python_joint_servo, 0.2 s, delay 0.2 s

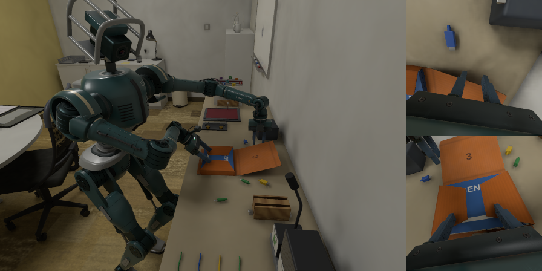R joints 68 -11 -107 99 -163 86 98, 360 184 815, 70 30 -65, 39 -92 0, 89. L joints 70 51 -74 67 -98 82 121, 554 382 824, 5 -8 -100, 96 28 3, 34. Torso joints 347. Base. Camera 762 -697 1435, -39 79 -47, 90 43 -2
right.servo_j([1.179, -0.188, -1.872, 1.732, -2.848, 1.503, 1.709])
right.gripper.move(0.089)
left.servo_j([1.226, 0.885, -1.290, 1.170, -1.711, 1.426, 2.111])
left.gripper.move(0.034)
torso.move(0.347)
base.move(0.000, 0.000, 0.000)

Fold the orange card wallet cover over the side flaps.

right.servo_j([1.161, -0.182, -1.884, 1.698, -2.818, 1.468, 1.697])
left.servo_j([1.099, 1.038, -1.182, 1.328, -1.581, 1.167, 1.961])
torso.move(0.345)
